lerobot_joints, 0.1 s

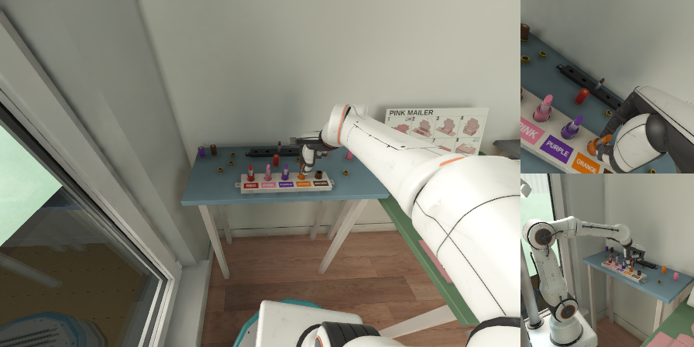R joints -4 -14 118 -3 42 -21, 561 75 68, 5 2 -100, 98 17 5, 1, tips 21 49 176, 23 79 178, 9 64 89, -14 61 80, -31 59 72. Torso joints 292. Base. Camera 23 168 515, 73 10 -67, 13 -99 0
{"j1.pos": -4.0, "j2.pos": -13.6, "j3.pos": 118.0, "j4.pos": -3.2, "j5.pos": 41.8, "j6.pos": -21.1, "grip.pos": 1, "thumb_x.pos": 21.2, "thumb_y.pos": 49.2, "thumb_z.pos": 176.3, "index_x.pos": 22.8, "index_y.pos": 79.2, "index_z.pos": 178.4, "middle_x.pos": 9.3, "middle_y.pos": 64.3, "middle_z.pos": 89.0, "ring_x.pos": -14.4, "ring_y.pos": 61.0, "ring_z.pos": 79.7, "little_x.pos": -31.0, "little_y.pos": 59.2, "little_z.pos": 72.5, "t1.pos": 292.0, "forward.pos": 0.0, "left.pos": 0.0, "turn_left.pos": 0.0}

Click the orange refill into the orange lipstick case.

{"j1.pos": -3.9, "j2.pos": -13.5, "j3.pos": 117.9, "j4.pos": -3.4, "j5.pos": 42.0, "j6.pos": -21.2, "grip.pos": 2, "thumb_x.pos": 21.2, "thumb_y.pos": 47.6, "thumb_z.pos": 175.9, "index_x.pos": 22.7, "index_y.pos": 80.3, "index_z.pos": 178.0, "middle_x.pos": 9.2, "middle_y.pos": 64.2, "middle_z.pos": 88.8, "ring_x.pos": -14.6, "ring_y.pos": 61.4, "ring_z.pos": 79.1, "little_x.pos": -30.4, "little_y.pos": 59.2, "little_z.pos": 72.6, "t1.pos": 291.8, "forward.pos": 0.0, "left.pos": -0.1, "turn_left.pos": 0.0}
